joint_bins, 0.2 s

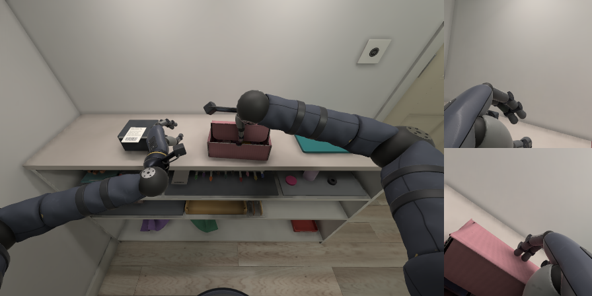R joints 85 33 -79 107 39 -91 79, 609 -112 920, 23 -4 -97, 96 -16 24, 73, tips 15 0 124, 24 88 125, 6 89 125, -10 41 63, -21 39 58. L joints 60 43 -79 121 -24 -76 131, 610 115 920, 81 -39 -43, -58 -56 -59, 26, tips 15 -26 124, 24 -67 125, 6 -68 125, -10 -40 66, -22 -39 59. Torso joints 554. Base. Head -5 43. Camera 133 -6 1271, 73 -6 -68, -8 -100 0

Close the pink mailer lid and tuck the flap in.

127 128 126 131 122 128 131 177 128 133 129 128 126 128 128 128 128 128 127 129 128 128 129 128 128 128 128 128 129 128 69 128 128 128 128 128 128 128 128 128 128 128 128 128 128 128 127 128 128 128 128 128
